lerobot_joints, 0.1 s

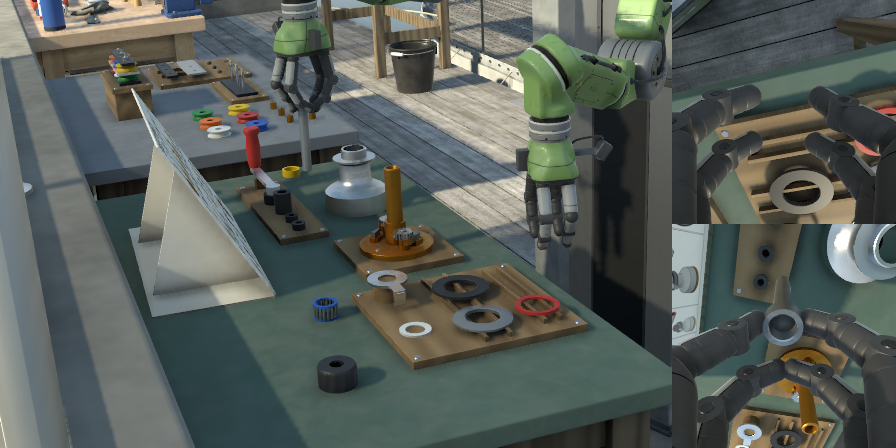R joints -5 11 65 35 123 144 -47, 582 -154 231, 0 0 -100, -100 9 0, 18, tips 18 -17 146, 18 17 146, -18 6 142, -18 -5 142. L joints 16 12 9 89 125 141 -16, 491 316 86, 0 0 -100, 56 83 0, 30, tips 18 23 146, 18 -23 146, -18 -23 146, -18 24 146. Torso joints 814. Base. Camera 1653 1370 686, -55 -76 -34, -79 61 -7
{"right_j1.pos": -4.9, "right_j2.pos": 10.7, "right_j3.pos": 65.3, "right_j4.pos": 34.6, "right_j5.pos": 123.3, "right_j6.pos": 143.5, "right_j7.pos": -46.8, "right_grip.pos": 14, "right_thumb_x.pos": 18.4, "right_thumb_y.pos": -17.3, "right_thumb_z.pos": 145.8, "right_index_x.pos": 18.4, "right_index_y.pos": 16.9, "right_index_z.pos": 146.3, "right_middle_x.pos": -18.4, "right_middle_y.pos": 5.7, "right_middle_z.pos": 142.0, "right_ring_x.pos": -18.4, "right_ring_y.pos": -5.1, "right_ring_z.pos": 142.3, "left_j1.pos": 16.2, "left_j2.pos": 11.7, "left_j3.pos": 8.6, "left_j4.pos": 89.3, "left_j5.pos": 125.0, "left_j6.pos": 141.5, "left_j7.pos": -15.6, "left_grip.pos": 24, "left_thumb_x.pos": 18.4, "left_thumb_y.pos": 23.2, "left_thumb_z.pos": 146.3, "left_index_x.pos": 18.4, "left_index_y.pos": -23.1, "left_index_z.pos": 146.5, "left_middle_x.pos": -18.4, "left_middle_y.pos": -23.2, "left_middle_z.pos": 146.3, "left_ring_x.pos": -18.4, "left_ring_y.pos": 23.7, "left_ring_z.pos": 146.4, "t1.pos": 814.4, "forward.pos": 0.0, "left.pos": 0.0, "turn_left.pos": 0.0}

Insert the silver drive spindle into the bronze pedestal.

{"right_j1.pos": -10.8, "right_j2.pos": 11.9, "right_j3.pos": 67.7, "right_j4.pos": 32.9, "right_j5.pos": 120.6, "right_j6.pos": 147.0, "right_j7.pos": -46.1, "right_grip.pos": 3, "right_thumb_x.pos": 18.4, "right_thumb_y.pos": 0.7, "right_thumb_z.pos": 138.2, "right_index_x.pos": 18.4, "right_index_y.pos": -8.7, "right_index_z.pos": 134.4, "right_middle_x.pos": -18.4, "right_middle_y.pos": -7.3, "right_middle_z.pos": 135.2, "right_ring_x.pos": -18.4, "right_ring_y.pos": 8.0, "right_ring_z.pos": 135.3, "left_j1.pos": 16.3, "left_j2.pos": 11.7, "left_j3.pos": 8.6, "left_j4.pos": 89.3, "left_j5.pos": 125.1, "left_j6.pos": 141.5, "left_j7.pos": -15.6, "left_grip.pos": 24, "left_thumb_x.pos": 18.4, "left_thumb_y.pos": 23.4, "left_thumb_z.pos": 146.3, "left_index_x.pos": 18.4, "left_index_y.pos": -23.1, "left_index_z.pos": 146.5, "left_middle_x.pos": -18.4, "left_middle_y.pos": -24.1, "left_middle_z.pos": 146.7, "left_ring_x.pos": -18.4, "left_ring_y.pos": 24.0, "left_ring_z.pos": 146.8, "t1.pos": 814.5, "forward.pos": -0.1, "left.pos": 0.0, "turn_left.pos": 0.0}
